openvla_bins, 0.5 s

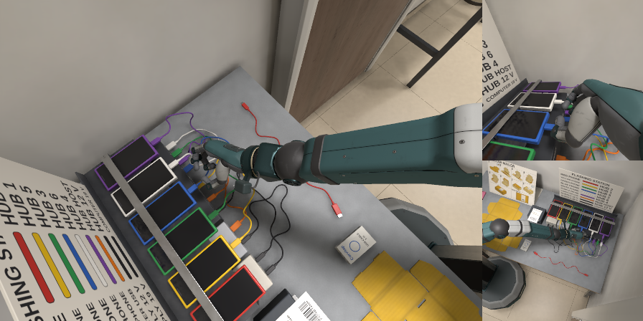R -97 35 577, -60 58 55, -52 -80 29, 8, tips 17 31 106, 18 64 108, 6 43 74. Base. Camera 719, -5 -31 -95

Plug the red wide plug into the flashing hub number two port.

128 128 128 128 128 128 79 129 113 142 125 148 142 128 128 128 128 128 128
